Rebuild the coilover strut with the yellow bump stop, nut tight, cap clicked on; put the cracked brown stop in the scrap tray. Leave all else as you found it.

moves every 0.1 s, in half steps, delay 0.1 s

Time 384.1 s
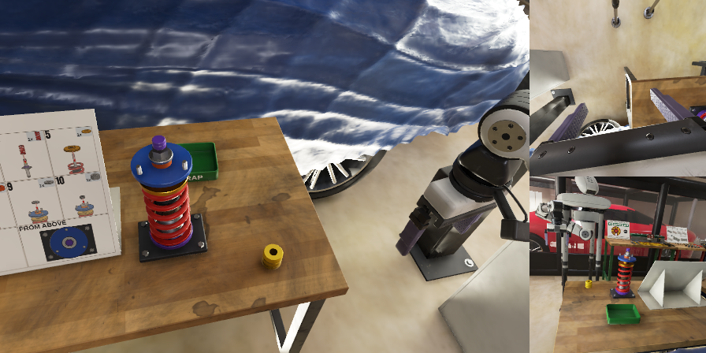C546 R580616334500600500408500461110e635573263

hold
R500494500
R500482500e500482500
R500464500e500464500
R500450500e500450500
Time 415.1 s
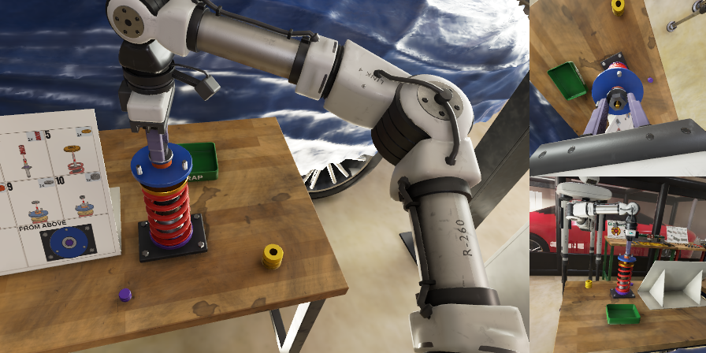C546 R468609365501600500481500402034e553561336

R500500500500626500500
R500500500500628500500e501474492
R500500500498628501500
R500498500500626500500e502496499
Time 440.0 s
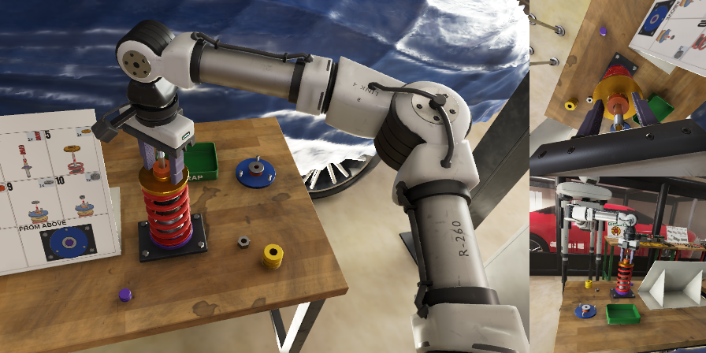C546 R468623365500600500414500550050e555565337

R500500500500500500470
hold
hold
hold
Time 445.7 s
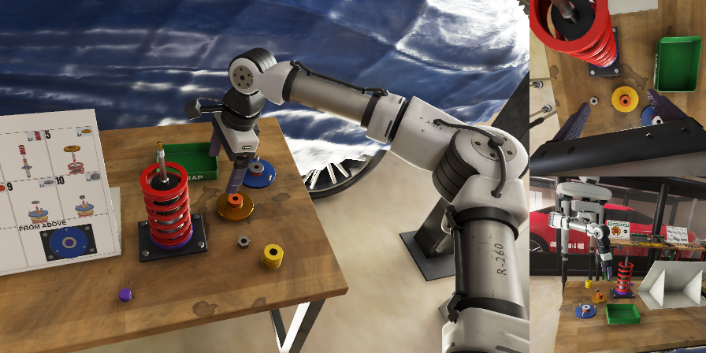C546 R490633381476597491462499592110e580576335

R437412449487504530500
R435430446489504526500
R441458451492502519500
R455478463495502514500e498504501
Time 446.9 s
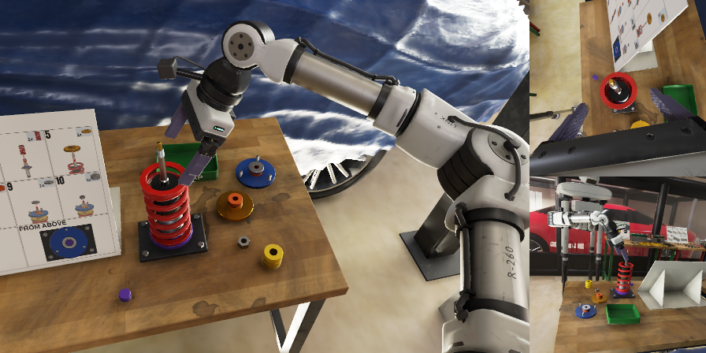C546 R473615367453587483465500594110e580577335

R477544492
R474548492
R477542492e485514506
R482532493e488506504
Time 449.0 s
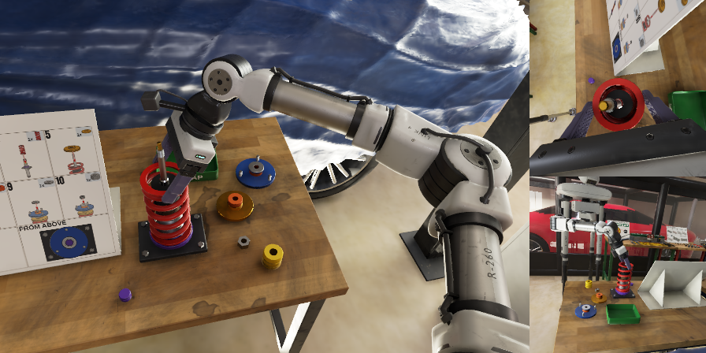C546 R466628365453587483465500594084e576582336

R499440498
R500418500
R503398500e495452496
R501396502e492448496
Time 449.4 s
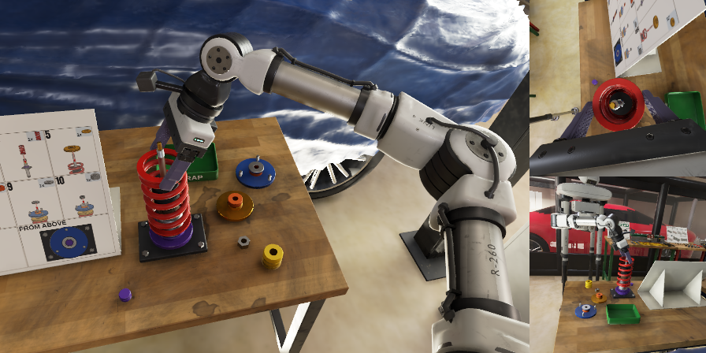C546 R466615365454587482465500594084e575576336

R500396500e491448494
R500402500e488454494
R502402499e485454494
R501400502e484454492
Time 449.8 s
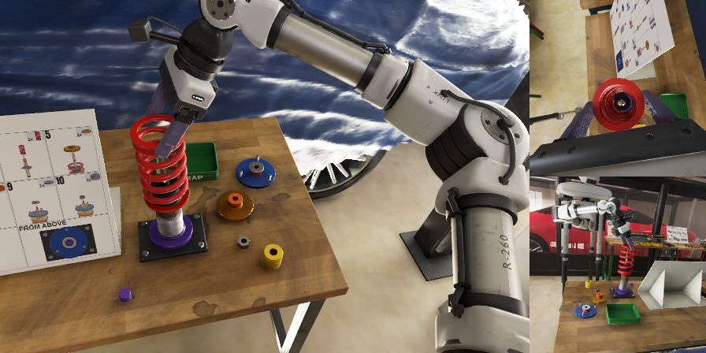C546 R466596365454587482465501594084e573567335

R500400500e481454492
R500400500e478454491
R502400499e477454490
R505402494e480454487
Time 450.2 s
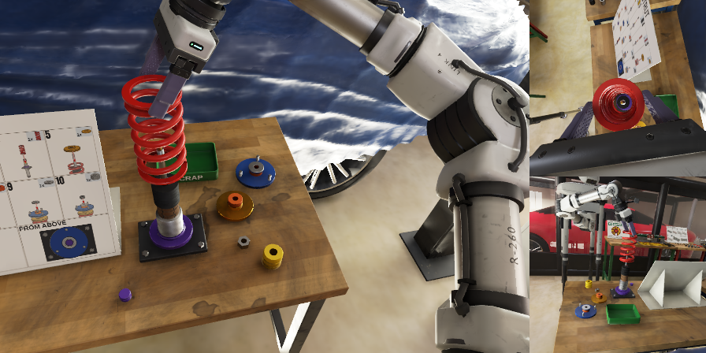C546 R466576365454587482465500594084e568557333

R514408482e495458484
R526420465e509472488
R544440445e536494491
R554464432
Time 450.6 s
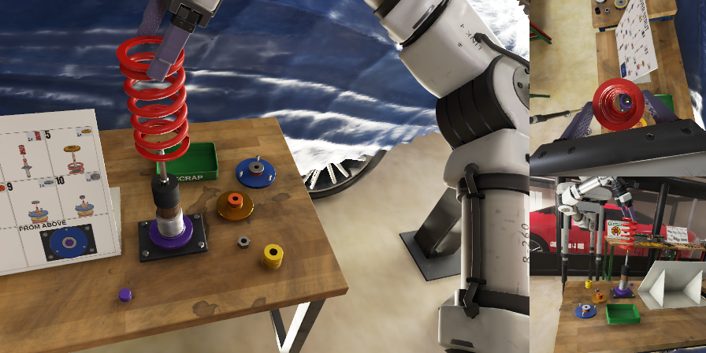C546 R471561358453587483465500594084e570552331

R555502429
R549534436500500500500
R540570450e572542489
R531592462e566538485
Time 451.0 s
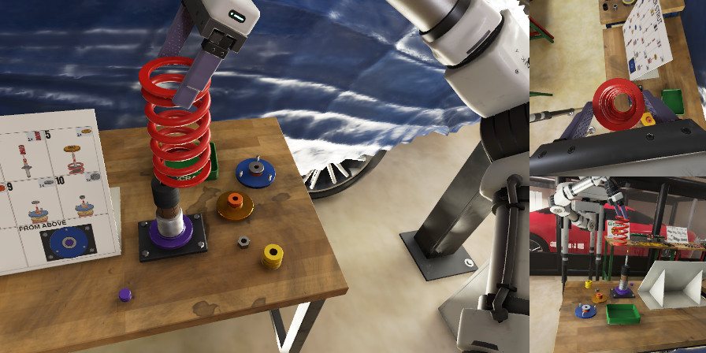C546 R481567346453587483465499594084e585557328

R524608472e559540486
R519608478e547544490
R514608485e539556496
R510608487e530554497
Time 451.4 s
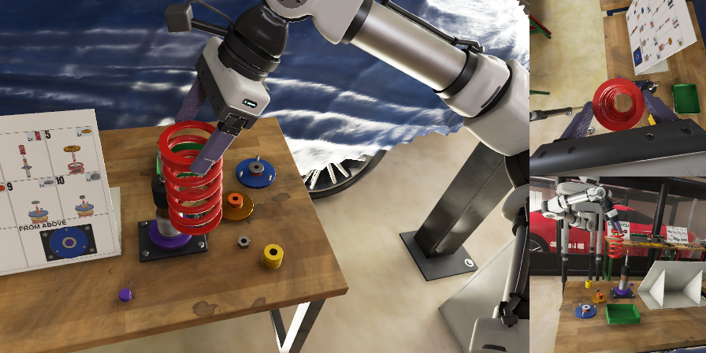C546 R484590342453587484465499594084e595566326

R510610490e526556498
R508608491e523558498
R507608492e516554498
R505606496e513550498
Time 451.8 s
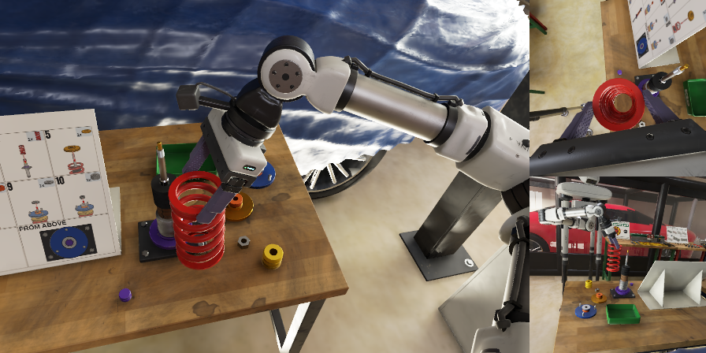C546 R485613340453587483465499594084e599578326

R503600498e509548498
R503590498498500501500e506544498
R503568498
R503544498
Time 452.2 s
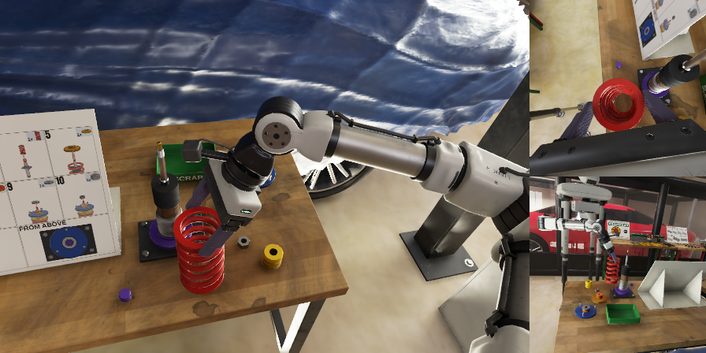C546 R486632340453587483465500594084e601587325

R503526498
R502518499
hold
hold
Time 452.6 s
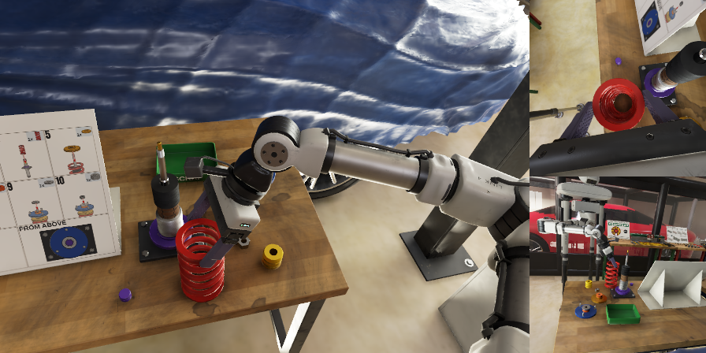C546 R486637340453587483465500594084e601590325

hold
R500502500500500500520
hold
hold
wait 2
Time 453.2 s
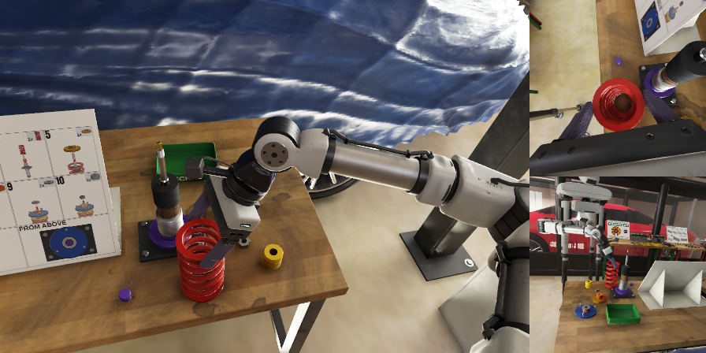C546 R486637340453587483465500594101e601590325

hold
R506492501
R514476505
R516464515
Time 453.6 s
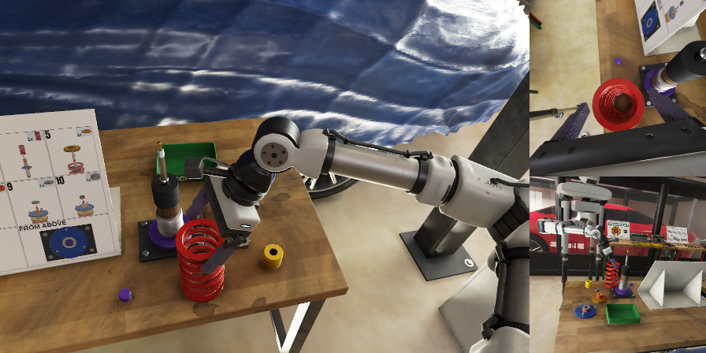C546 R486637340453587483465500594104e602589325

R510464530498500501500
R495470546497500510489
R481474562492500523500e489534506
R471478572488500534478e483554508
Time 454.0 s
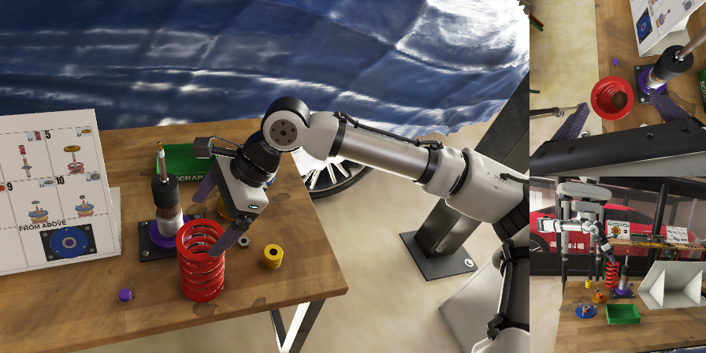C546 R487630347450584482465500594104e601591325

R464480582488500537500
R459488578488500534487
R454492569488500531500
R451508549492500523500
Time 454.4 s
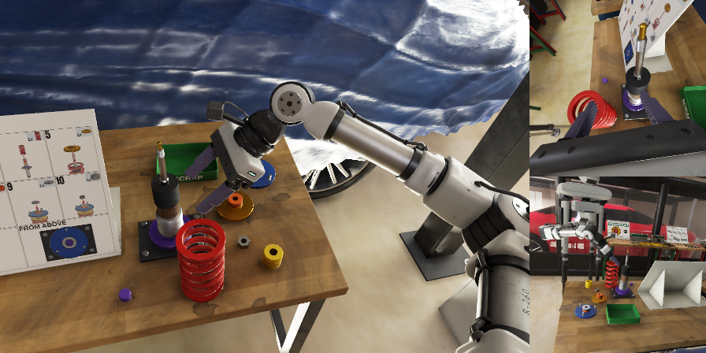C546 R480627362432568474465500594073e594603328

R446522525
R448532504e465514514
R454534492e474510509
R464530489501502502489e484510505
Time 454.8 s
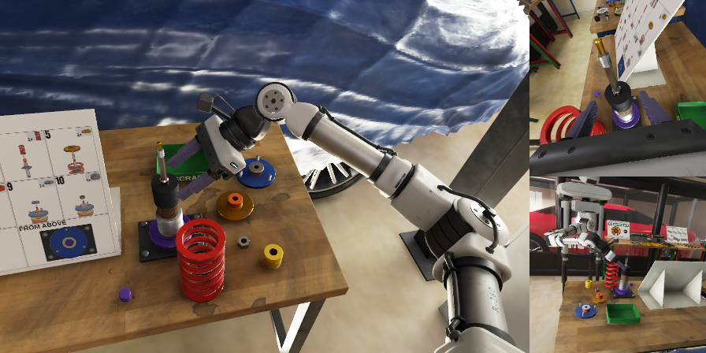C546 R469631366427562472464500593073e586608331

R473522490
R482514493
hold
hold
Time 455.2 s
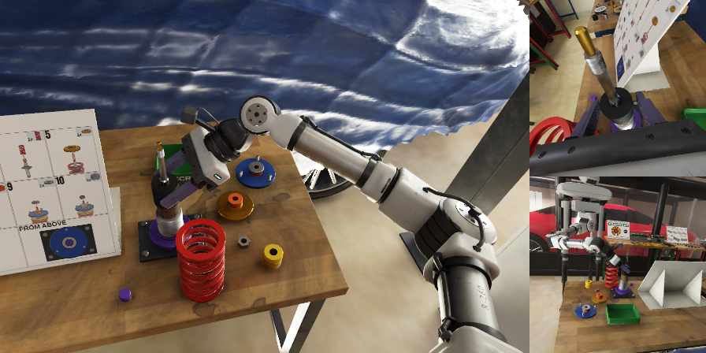C546 R464635364426562473465500594062e584610331

hold
R500500500500500500470
hold
hold
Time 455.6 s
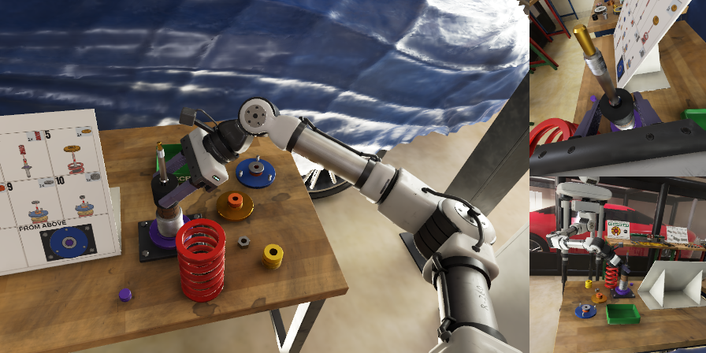C546 R464635364426562473465500594047e584609331

hold
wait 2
R500486500
R500470500
R500444500
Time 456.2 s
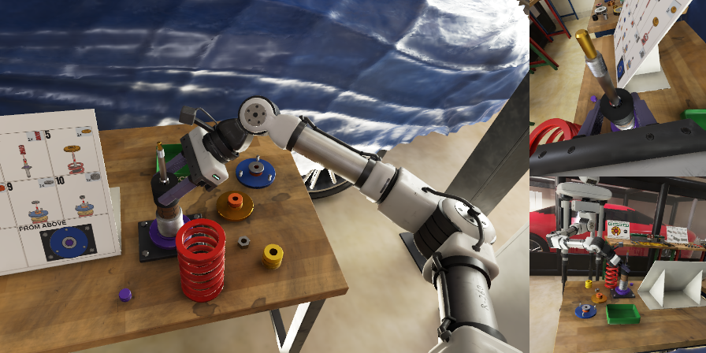C546 R464632364426562473465500594047e584608331

R502428499
R500414500e498448511
R500410500
R500406500
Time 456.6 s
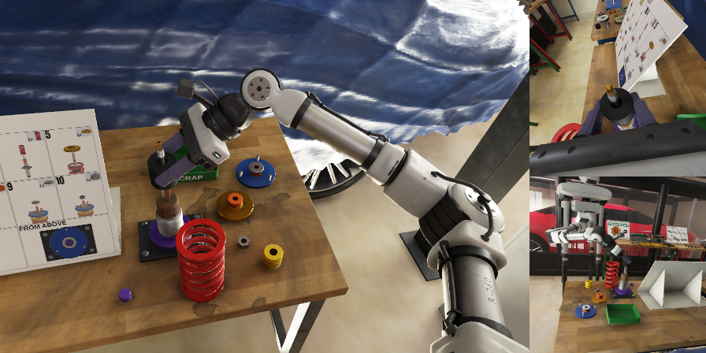C546 R464617364426562473465499594047e584599333

R502406499
R504406502
R512410503e498446504
R536428511
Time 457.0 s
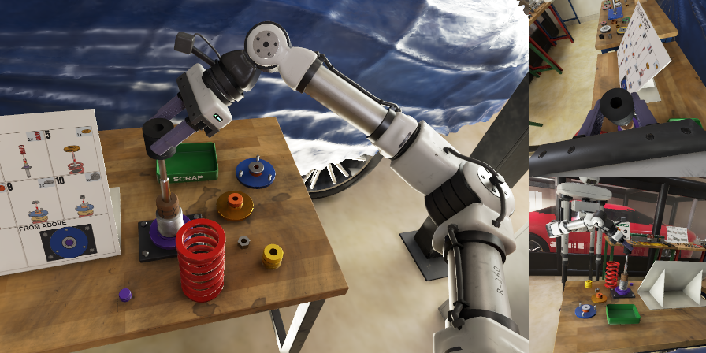C546 R465598364426562473465500594047e583590335

R562448519
R588476527499502498500
R602498529499502498500
R608518531500502500500e558516471
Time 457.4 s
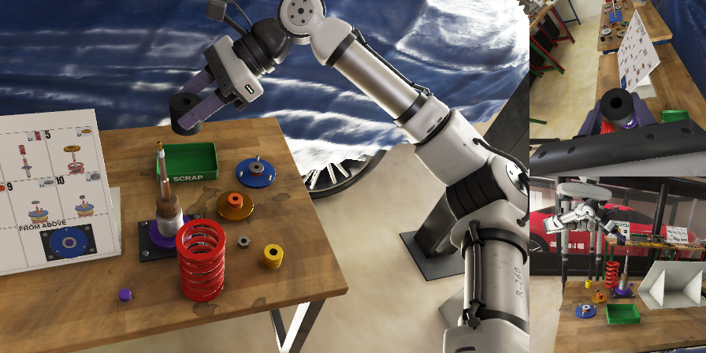C546 R481591369426562474466500594047e591588331

R607530530500502500500
R602542529500502500500
R596554528500502500500
R586570525500502500500e540542467
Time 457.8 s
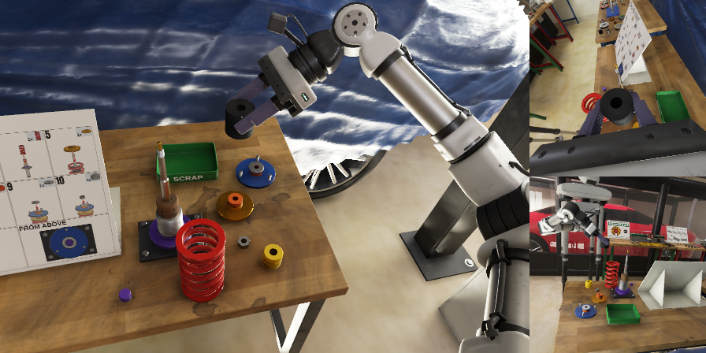C546 R501599375425561475468500595047e601595325

R578580524499504498500e534540469
R566590521e527546470
R558598517500504500500e522550473
R546604515
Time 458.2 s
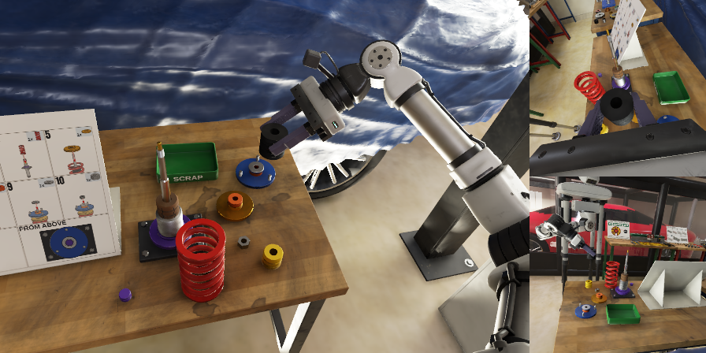C546 R515617379425561476470500595047e607604319

R540606513502504499500
R530610510
R526612508499504498500e503550478
R518614507500504500500e498548481
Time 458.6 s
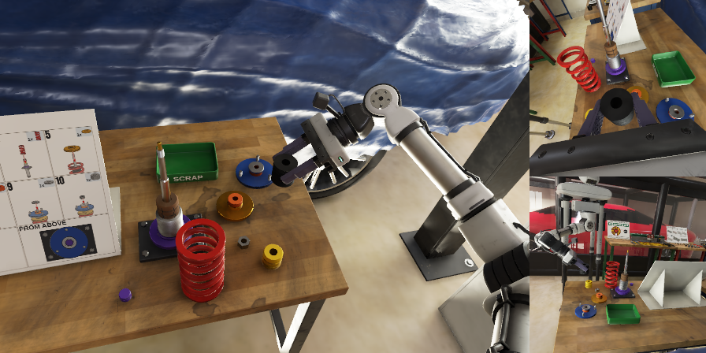C546 R522639381424561478472500596047e608615314

R515612506e494546482
R508606504500502500500e489544486
R505596504
R501574502502502499500
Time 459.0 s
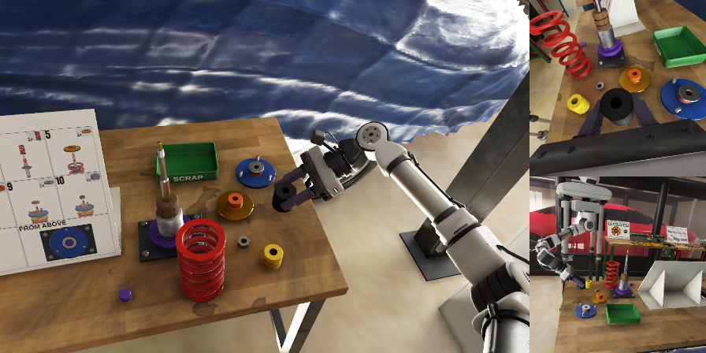C546 R524660382424561479473500596047e607624312

R500552500502502499500
R503534500
R503524500
R500514500
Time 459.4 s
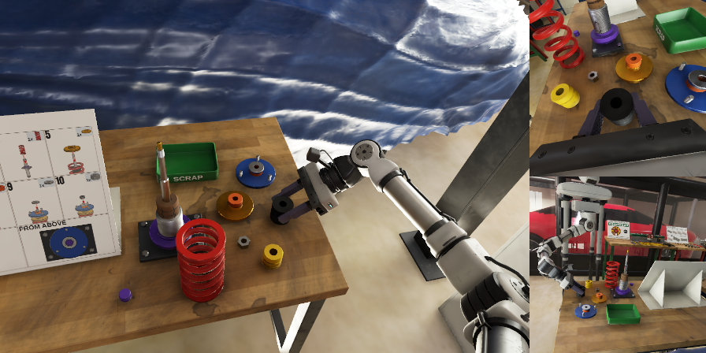C546 R525668382424562480474500597047e605628311

hold
hold
R500502500500500500520
hold
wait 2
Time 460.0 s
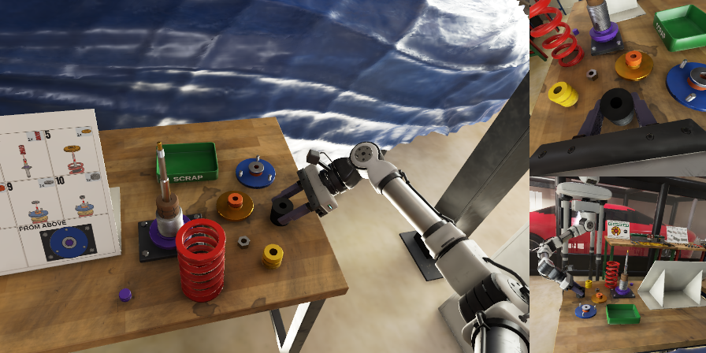C546 R525669382424561480474500597051e605628311

hold
hold
R508492501
R524480505
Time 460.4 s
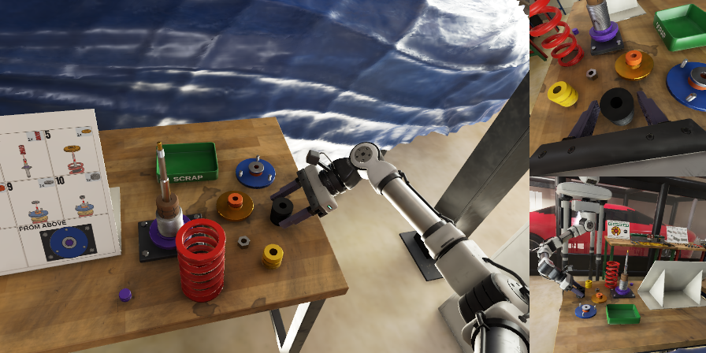C546 R525669382424561480474500597067e605628310

R536466511
R538458511
R516454505e514472505
R482452493500498500500
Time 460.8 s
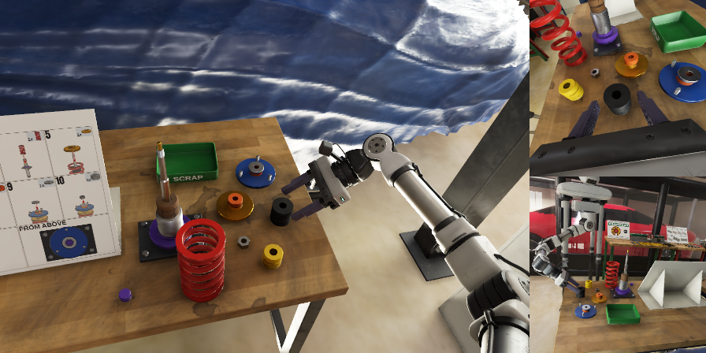C546 R531661384424561480474500597067e608624311

R442452483500496500500
R415452476500494500500
R400456473500494500500
R398456471500494500500e476484528
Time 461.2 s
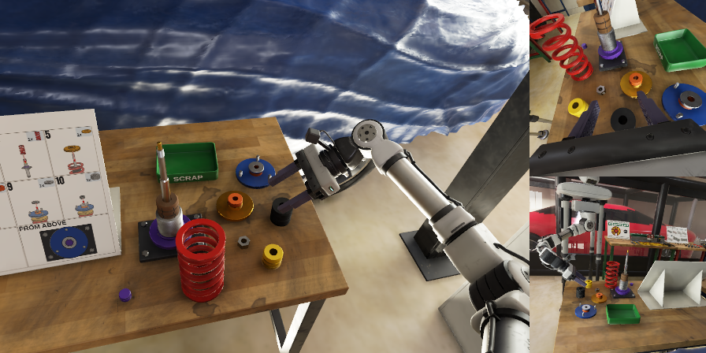C546 R516652380425562477471500596067e605621314

R397456472e472480533
R396456471498494501500e468480534
R396458471498494501500e459486535
R397458472500494500500e456480538
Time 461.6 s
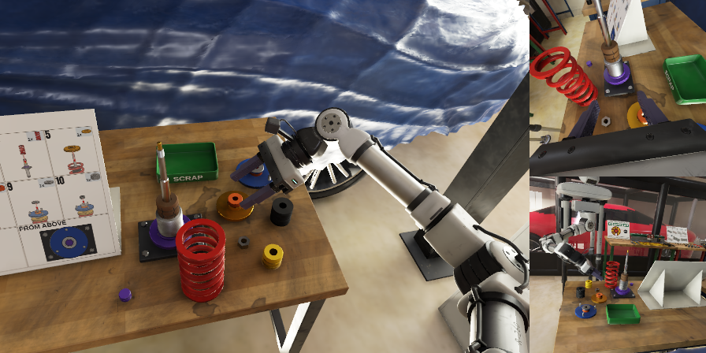C546 R496643374426562474467500595067e599618321

R401466471500496500500e456480535
R407478472500496500500
R419496475
R429514478
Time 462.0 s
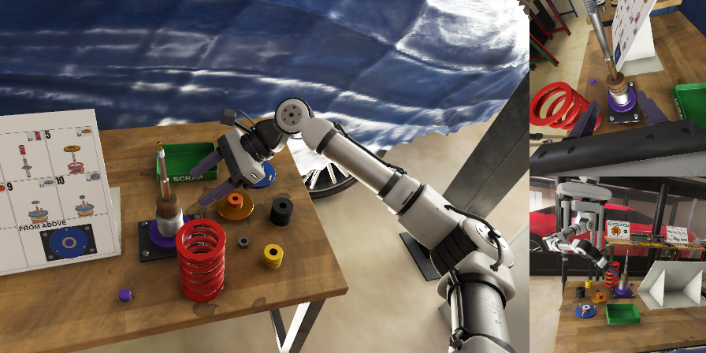C546 R477638369427562472465500594067e590615327

R440528480
R450532483
R463530488501500502489e481510504
R473524490
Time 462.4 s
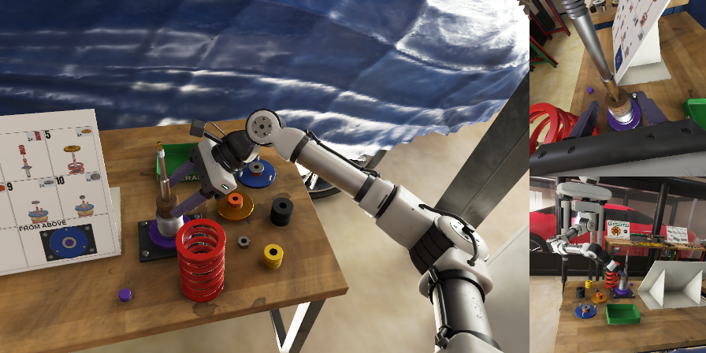C546 R467644365427562472465500594067e584618329

R484514495
R492506496
hold
hold
